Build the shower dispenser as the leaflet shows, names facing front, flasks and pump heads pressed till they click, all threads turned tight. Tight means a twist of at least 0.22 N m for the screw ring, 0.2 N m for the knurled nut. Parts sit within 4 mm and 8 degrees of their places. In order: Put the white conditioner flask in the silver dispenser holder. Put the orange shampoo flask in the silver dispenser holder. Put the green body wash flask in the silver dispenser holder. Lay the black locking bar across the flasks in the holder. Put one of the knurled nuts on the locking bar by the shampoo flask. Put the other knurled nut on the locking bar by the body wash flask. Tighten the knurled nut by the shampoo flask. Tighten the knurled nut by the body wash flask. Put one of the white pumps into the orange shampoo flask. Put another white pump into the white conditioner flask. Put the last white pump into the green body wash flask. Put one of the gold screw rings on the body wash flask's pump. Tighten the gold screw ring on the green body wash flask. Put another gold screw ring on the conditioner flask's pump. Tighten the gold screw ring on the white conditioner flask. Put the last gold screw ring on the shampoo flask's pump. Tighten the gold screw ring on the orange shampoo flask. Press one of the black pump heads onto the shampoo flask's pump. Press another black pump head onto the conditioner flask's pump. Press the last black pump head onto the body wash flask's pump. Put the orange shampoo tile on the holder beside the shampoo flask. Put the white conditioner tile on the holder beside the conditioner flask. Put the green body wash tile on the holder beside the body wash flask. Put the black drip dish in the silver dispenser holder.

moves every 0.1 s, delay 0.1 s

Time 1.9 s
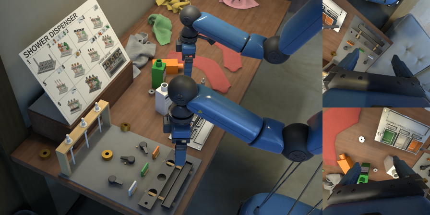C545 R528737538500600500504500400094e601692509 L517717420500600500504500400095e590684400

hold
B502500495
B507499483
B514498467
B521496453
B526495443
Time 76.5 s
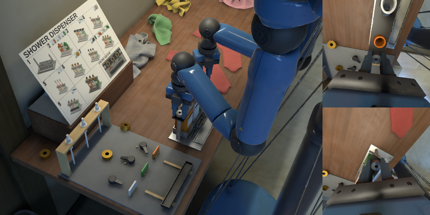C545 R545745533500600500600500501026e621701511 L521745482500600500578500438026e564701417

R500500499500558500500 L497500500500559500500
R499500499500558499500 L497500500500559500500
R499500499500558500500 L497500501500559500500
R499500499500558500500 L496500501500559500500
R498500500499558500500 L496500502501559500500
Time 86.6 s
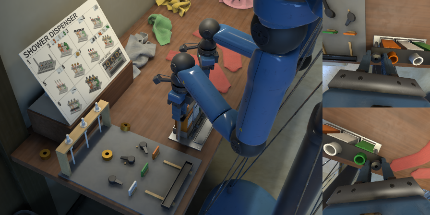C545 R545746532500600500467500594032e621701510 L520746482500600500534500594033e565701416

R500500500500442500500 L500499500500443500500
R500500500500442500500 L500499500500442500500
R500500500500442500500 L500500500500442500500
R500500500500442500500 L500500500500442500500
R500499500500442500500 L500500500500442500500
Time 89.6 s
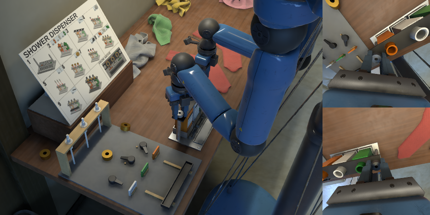C545 R545746532500600500562500579026e621701511 L520746482500600500598500521026e565701417

R500500500500558500500 L499500500500559500500
R500500499500559500500 L499500500500559500500
R500500499500558500500 L499500500500559500500
R500500499500558500500 L499500500500560500500
R499500499500558500500 L498500500500559500500
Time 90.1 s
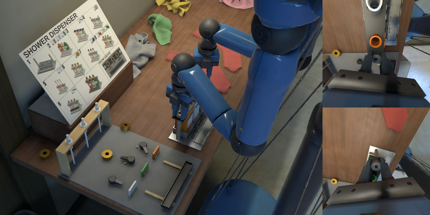C545 R546746533500600500598500479026e621701510 L521746482500600500562500422026e565701416

R499500499500558499500 L498500500500559500500
R499500499500558499500 L498500500500559500500
R499500499500558500500 L498500500500559500500
R498500500500558500500 L498500501500559500500
R498500500500558500500 L498500501500560500500
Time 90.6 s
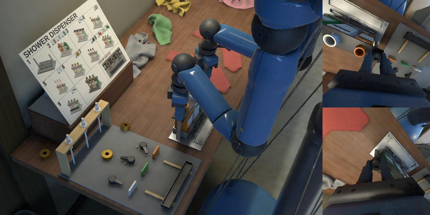C545 R546746532500600500525500403026e621701510 L521746482500600500458500409026e565701416

R498500500500558500500 L498500501499560500500
R498500500500558500500 L498500501499559500500
R498500500500558500500 L498500501500559500500
R498500501500558500500 L498500501500559500500
R498500501500558500500 L499500501500559500500
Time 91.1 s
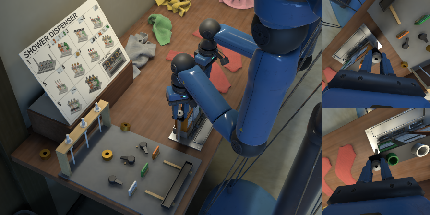C545 R546746532500600500424500435026e621701510 L520746481500600500400500498026e565701416

R498500501500558500500 L499500501500560500500
R499500501500559500500 L499500501500559499500
R499500502500558500500 L499500501500558499500
R499500502500558500500 L499500501500558500500
R499500502500558500500 L500500501500558500500
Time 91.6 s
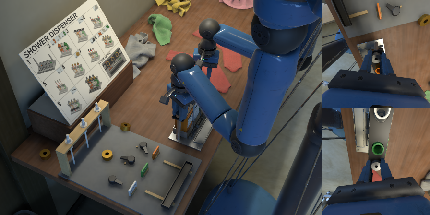C545 R545746532500600500408500540026e621701510 L520746481500600500455500589026e565701416

R500500502500558500500 L500500501500558500500
R500500501500558499500 L500500501500558500500
R500500501500559499500 L500500501500558500500
R500500501500554500510 L500500500500554500510
R501500501500533500506 L500500500500534500507
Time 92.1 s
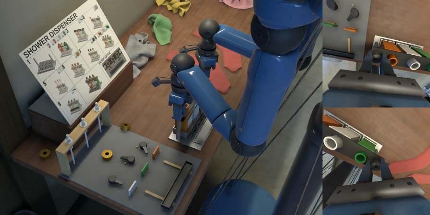C545 R545746532500600500493500600026e621701510 L520746482500600500558500581026e565701417

R501500500500512500500
hold
L500500500500500500500
hold
hold
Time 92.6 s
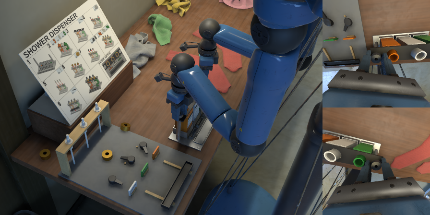C545 R545746532500600500503500600032e621701510 L520746482500600500566500575033e565701416

hold
R500500500500476500500 L500499500500485500500
R500500500500452500500 L500499500500471500500
R500499500500444500500 L500500500500466500500
R500499500500443500500 L500500500500466500500
R500500500500444500500 L500500500500466500500
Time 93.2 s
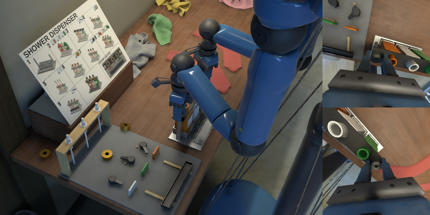C545 R545746532500600500431500572032e621701510 L520746482500600500524500597033e565701417

R500500500500444500500 L500500500500466500500
R500500500500444500500 L500500500500466500500
R500500500500443500500 L500499500500466500500
R500500500500443500500 L500499500500466500500
R500500500500444500500 L500500500500466500500
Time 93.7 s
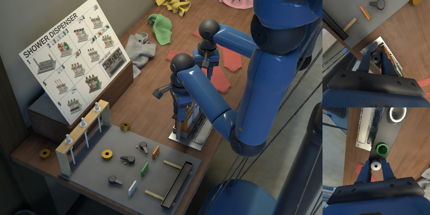C545 R545746532500600500404500473032e621701510 L520746482500600500459500591033e565701417

R500499500500444500500 L500500500500466500500
R500499500500444500500 L500500500500466500500
R500500500500444500500 L500500500500466500500
R500500500500444500500 L500500500499466500500
R500500500500443500500 L501500500499466500500
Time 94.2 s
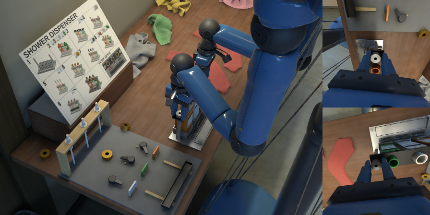C545 R545746532500600500478500402032e621701510 L520746482500600500412500547033e564701417

R500500500500444500500 L501499500500466500500
R500500500500444500500 L500499499500466500500
R500500500500443500500 L500500499500466500500
R500500500500443500500 L500500500500466500500
R500499500500444500500 L500500500500466500500
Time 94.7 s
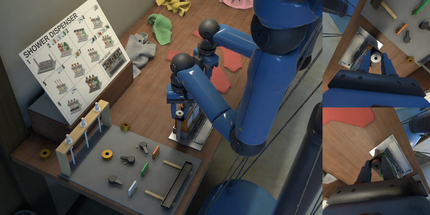C545 R545747532500600500576500435032e621701511 L520746482500600500401500484033e564701417

R500499500500444500500 L500500500500466500500
R500500500500444500500 L500500500500466500500
R500500500500443500500 L500500500500466501500
R500500500500444501500 L500499500500466501500
R501500500500444501500 L500499500500466500500
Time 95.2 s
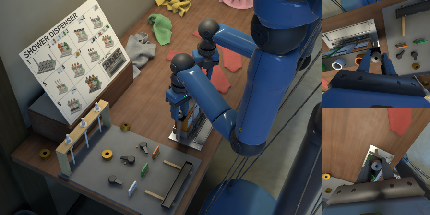C545 R545746532500600500593500537032e621701510 L520746482499600500432499427033e565701417

R501500500500448500468 L500500500500468500468
R500499500500467500500 L500500500500480500500
hold
hold
hold
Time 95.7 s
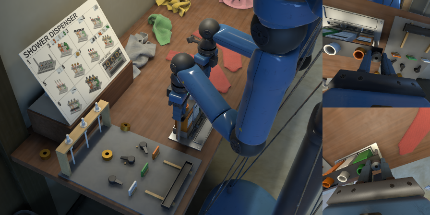C545 R545746532500600500563500577025e621701510 L520746482500600500457500409027e564701417

R500500500500500500500
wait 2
R500500500500523500500 L500500500500513500500
R500500500500546500500 L500500500500526500500
R500500499500554500500 L500500500500530500500
R500500499500554500500 L500500500500530500500
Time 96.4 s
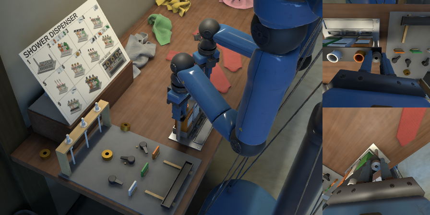C545 R545746533500600500595500532025e621701510 L520746482500600500432499427026e564701417

R500500499500554499500 L500500500500530500500
R500500499500554499500 L500500500500530500500
R499500499500554500500 L500500500500530500500
R499500499500554500500 L500500499500530499500
R499500499500554500500 L499500499500530499500
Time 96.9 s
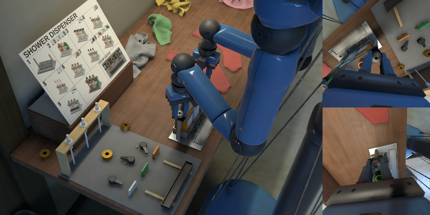C545 R546746532500600500576500435025e621701510 L520746482500600500403500477026e565701417

R499500500500554500500 L499500499500530500500
R499500500500555500500 L499500499500530500500
R498500500500555500500 L499500499500530500500
R498500500500554500500 L499500499500530500500
R498500500500554500500 L499499499500530499500
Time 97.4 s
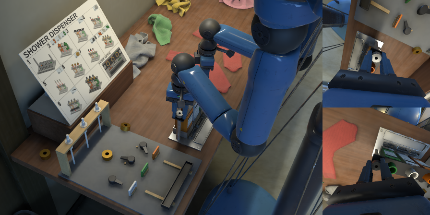C545 R546746532500600500482500402025e621701510 L521746482499600500406499534026e565701416

R498500501500554500500 L499499499500530499500
R498500501500554500500 L498499499500530500500
R498500501500555500500 L498499499499530500500
R499500501500555500500 L498499499499530500500
R499500501500554500500 L498499500500530500500
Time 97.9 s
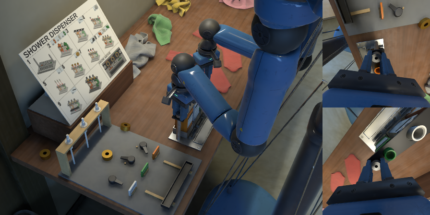C545 R546746532500600500406500466025e621701510 L520746482500600500440500580026e565701417

R499500501500554500500 L499499500500531500500
R499500501500554500500 L499500501500531500500
R499500501500555500500 L500499501500531500500
R499501501500555500500 L500499501500531500500
R500501501500551500500 L500500501500529500500
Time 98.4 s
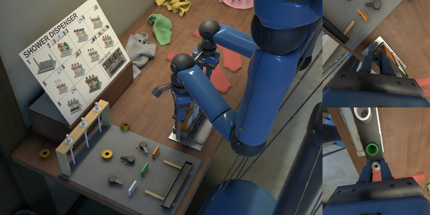C545 R545747532500600500422500563026e621701510 L520746482500600500493500600026e565701417

R500500501500533500500 L500500500500519500500
hold
hold
hold
R499500500500514500500
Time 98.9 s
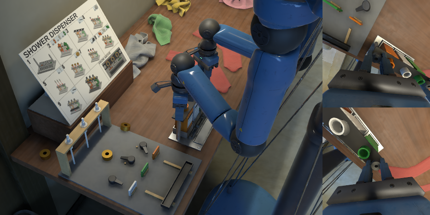C545 R545747532500600499444500583025e621701510 L520746482500600500509500600026e565701416

R499500500500525500500
R500500501500518500500
R500500501500508500500
hold
hold
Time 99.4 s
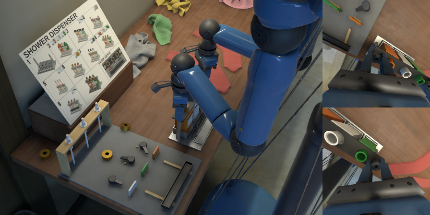C545 R545747532500600499465500594026e621701510 L520746482500600500509500600026e565701416

R500500501500501500510 L500500501500501500510
R500500501500501500506 L500500501500501500506
hold
hold
L500499500
hold
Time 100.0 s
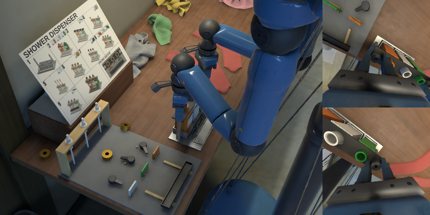C545 R545747532500600499465500594032e621701510 L520746482500600500510500600032e565701417

hold
hold
hold
R500490499 L500488500500499500500
R500479500 L497476499500497499500
R499470501501500502500 L482475493501488498500
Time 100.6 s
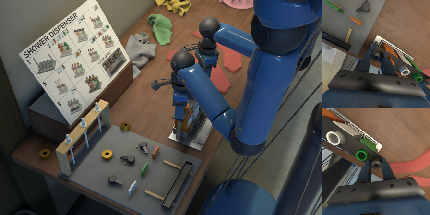C545 R545742532500600499466500594032e620701511 L520741482500600500508500600032e564701418

R499467501502500504500 L467480486503479497500
R498472500502500506500 L456486482505473497500
R498482499501500505500 L451492479505470497500
R500496499500500501500 L449494479505470496500
R501506500499500498500 L450494480505470495500
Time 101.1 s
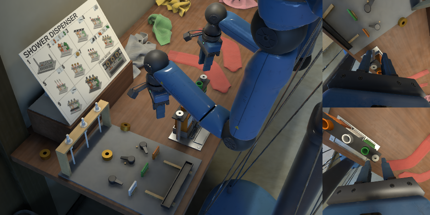C545 R545731532492600502466496594032e621701511 L496734471505599510458492591032e556700422

R500506501 L450493480504470495500
R500502501500500499500 L449493480504470494500
L449494480504471493500
R500500499 L450493479504471492500
L450493479504472492500
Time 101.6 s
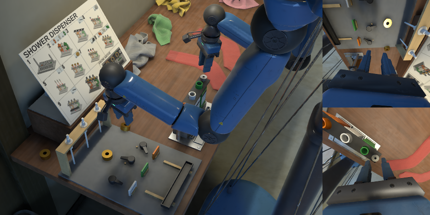C545 R545732533494600501466497594032e620701511 L468730460509597523415495553032e537696425

L450493479504472493500
L449493480505471495500
L449493481506471498500
L453495482506473500500
L459498484505476501500
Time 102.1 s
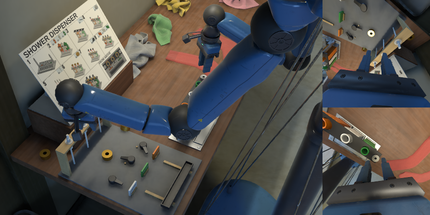C545 R545732532494600501466497594032e620701511 L440727448501593537400501501032e518688420

L467504487504480501500
L475510491504485501500
L486513495502490502500
L494512498501495501500
L499507500500498501500
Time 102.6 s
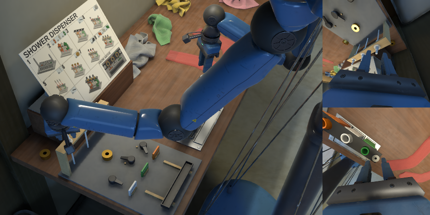C545 R545732532494600501466497594032e620701511 L429732443490591541403500475032e514686418

hold
hold
hold
hold
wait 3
L498507506501500499500
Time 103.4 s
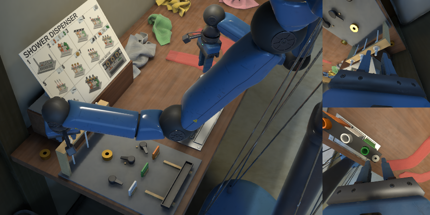C545 R545732532494600501466497594032e620701511 L429732443489591540403499475032e515686418

L496514512501501499500
L496518513
L497518510
L499515507
L499511505
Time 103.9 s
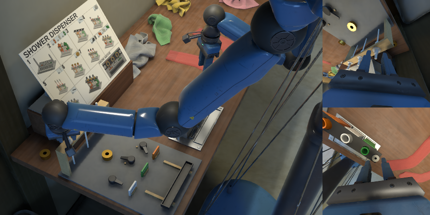C545 R545732533494600501466497594032e620701511 L427741449490591541403501476032e512684420

L500506503
hold
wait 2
L500500500500500500468
hold
hold
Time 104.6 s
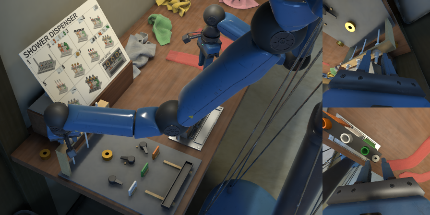C545 R545732532494600501466497594032e620701511 L427743450490590541403500476032e512684420

hold
hold
hold
hold
hold
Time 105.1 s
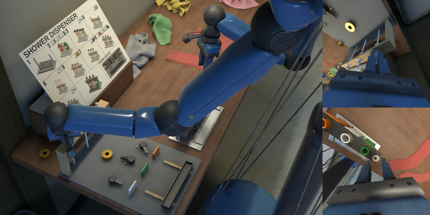C545 R545732532494600501466497594032e620701511 L427743450490590541403500476011e512684420

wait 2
L500485499
L500470499
L500460500
L500454500
L500451500
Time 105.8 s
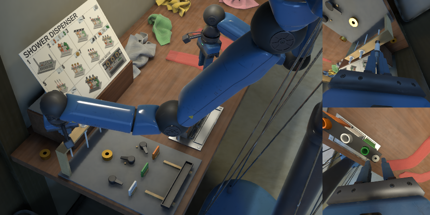C545 R545732532494600501466497594032e620701511 L427726450490591541403500475011e512684420

L500451500
L504449502
L511451505500501500500
L528464512501501502500
L545480520502501503500
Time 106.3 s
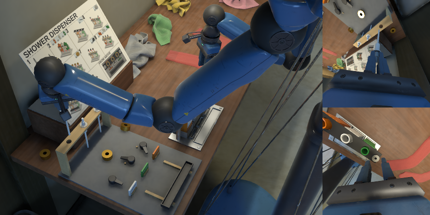C545 R545732532494600501466497594032e620701511 L432701452488590542403498476011e511683421

L554494524503502503500
L556502524503502503500
L556505525502502503500
L556506525502503501500
L556506524502503500500
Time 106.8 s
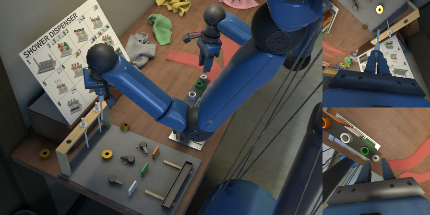C545 R545732532494600501466497594032e620701511 L463700466484588545402494479011e535696424

L556506524501503499500
L557505524500504498500
L558505524500505498500
L557506524499505497500
L557506523498504496500
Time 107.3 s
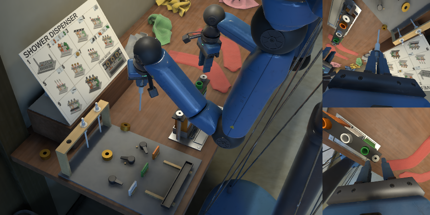C545 R545732532494600501466497594032e620701511 L494703479490588546401496486011e555700422

L556506522497504496500
L554506522497505497500
L548505519498504497500
L539504516499503498500
L528503512
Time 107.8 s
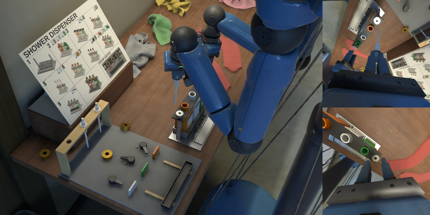C545 R545732532494600501466497594032e620701511 L520705490497591542400500492011e563701418

L518502508
L509502503
hold
L500500501
L500499501500501500500
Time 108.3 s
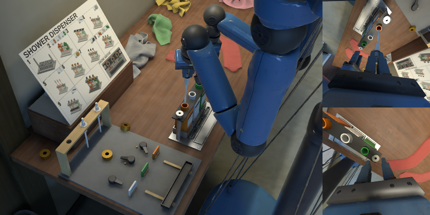C545 R545732532494600501466497594032e620701511 L525706493497591542400500493011e565701416

hold
L500500500
hold
hold
L500511499501500500500
L501523499
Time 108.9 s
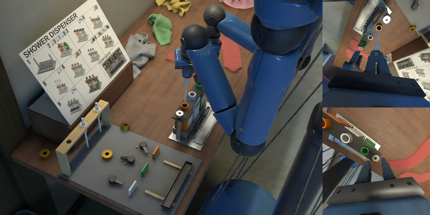C545 R545732533494600501466497594032e620701511 L525708493498590543400500494011e566701415

L501530500
L500533500
L500534500
L500533500500499500500
L500526500
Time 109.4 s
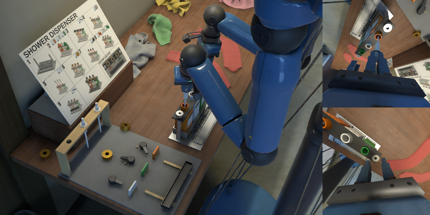C545 R545732532494600501466497594032e620701511 L525726493498590543400501494011e571700407

L500518499
L500512499
L500510500
hold
L500501500
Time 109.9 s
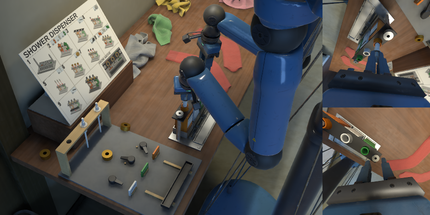C545 R545732532494600501466497594032e620701511 L525733493498590543400501493011e573700405

hold
hold
L500505500
L500510500
L500511500
L500510500
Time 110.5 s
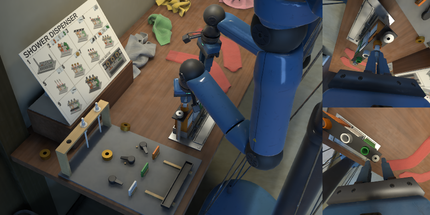C545 R545732532494600501466497594032e620701511 L525737493498590543400501493011e573700405

L500511500
L500510500
hold
hold
hold
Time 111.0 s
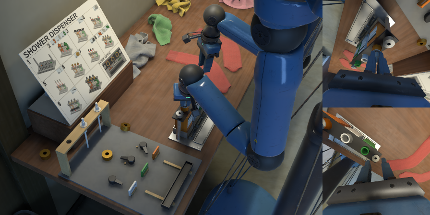C545 R545732532494600501466497594032e620701511 L525740493498590543400501493011e574700404

L500500500500500500513
hold
hold
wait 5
R506500509500494500500 L501488495
R513501519500487499500 L501476489
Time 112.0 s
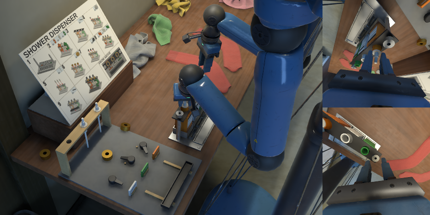C545 R545732533494600501464497593032e621701510 L525740492498590543400501493024e574700404

R521502531501480499500 L500466487500499500500
R527503541501474499500 L496459488500496500508
R531504547501470498500 L483457488500490500500
R531504548502469498500 L467460487500484500500
R528503545502471498500 L452477486500480500500
